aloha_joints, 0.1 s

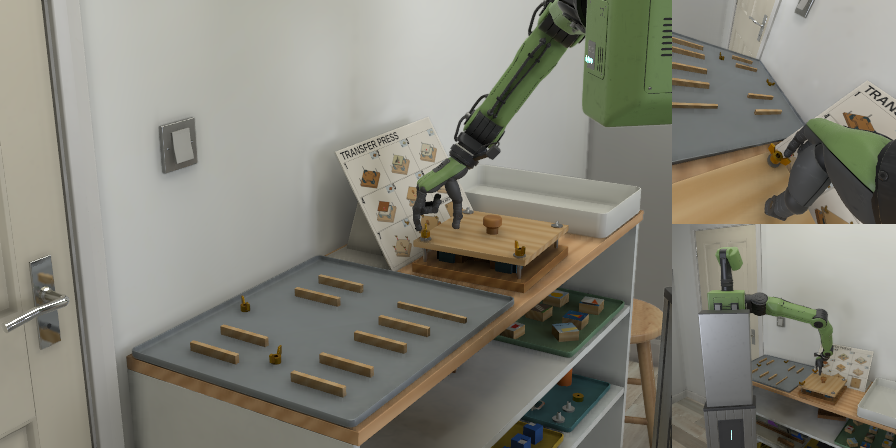R joints -54 74 74 20 76, 248 -570 100, 0 7 -100, 100 2 0, 42, tips 15 8 125, 15 86 125, 6 44 74, -10 40 66. Torso joints 909. Base. Camera 631 1408 766, -8 -95 -31, -100 9 -2
[-0.945, 1.298, 1.288, 0.352, 1.319, 0.44, 0.015, 0.008, 0.125, 0.015, 0.086, 0.125, 0.006, 0.044, 0.074, -0.010, 0.040, 0.066, 0.909, 0.000, 0.000, 0.000]

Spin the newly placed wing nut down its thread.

[-0.956, 1.307, 1.283, 0.358, 1.318, 0.44, 0.015, 0.008, 0.125, 0.015, 0.086, 0.125, 0.006, 0.044, 0.074, -0.010, 0.040, 0.065, 0.911, 0.000, 0.000, 0.000]
